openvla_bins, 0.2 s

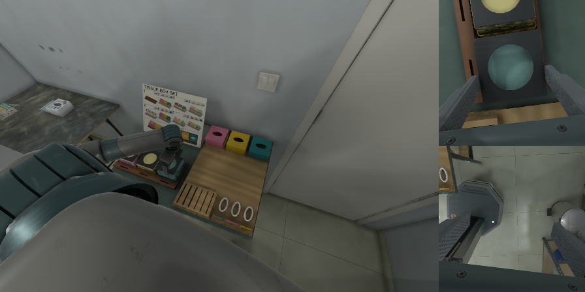R 436 159 239, 0 59 81, 86 42 -30, 128. L -242 88 852, -24 49 84, 34 -76 55, 103. Base. Camera 838, 0 -59 -81

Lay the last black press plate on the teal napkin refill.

128 128 128 128 128 128 255 128 132 134 128 126 129 179 128 128 128
